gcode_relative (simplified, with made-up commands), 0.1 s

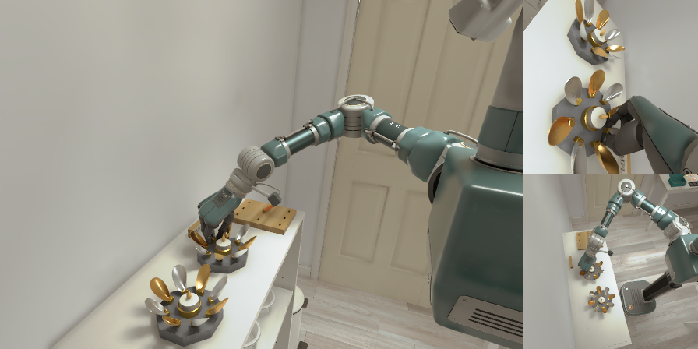R 569 -98 38, 25 -19 -95, 40 91 -8, 2, tips 17 35 124, 17 59 125, 6 45 63, -10 43 56, -22 42 51. Camera 192 500 490, 37 -86 -36, -91 -41 6

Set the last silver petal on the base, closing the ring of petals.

G91 G1 X0.0 Y0.0 Z0.0 A0.0 B0.0 C0.0 S3.3
M100 (thumb) -0.1 -1.6 0.2
M100 (index) 0.0 1.7 0.1
